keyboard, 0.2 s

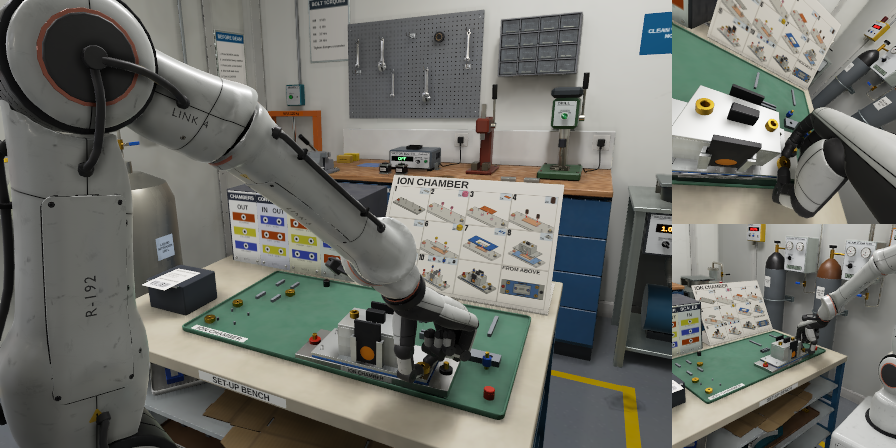R 139 465 702, 0 100 1, 77 0 64, 6, tips 21 46 154, 27 82 155, 9 64 89, -15 61 79, -31 60 72. Base. Camera 491, -1 27 96, 100 3 0

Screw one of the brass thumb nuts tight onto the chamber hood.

> a1 x6 thumb -7 -14 6 index -2 10 5
